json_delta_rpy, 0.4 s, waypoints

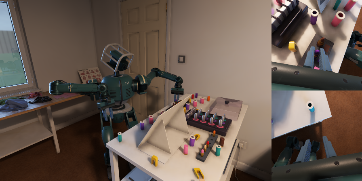R 376 -141 131, 19 8 -98, 41 -91 0, 33. L 207 489 98, 47 -42 -78, -67 -74 0, 14. Base. Camera 1306 -232 603, -91 28 -30, 31 95 -3

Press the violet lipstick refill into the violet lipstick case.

{"right": {"position": {"x": 0.1, "y": 0.1, "z": -0.9}}, "left": {"position": {"x": -0.4, "y": 0.7, "z": -9.0}, "rotation": {"roll": -0.1, "pitch": 0.2, "yaw": 0.5}, "grip": 0.07}, "base": {"forward": -0.2, "left": 0.3, "turn_left": 0.0}}
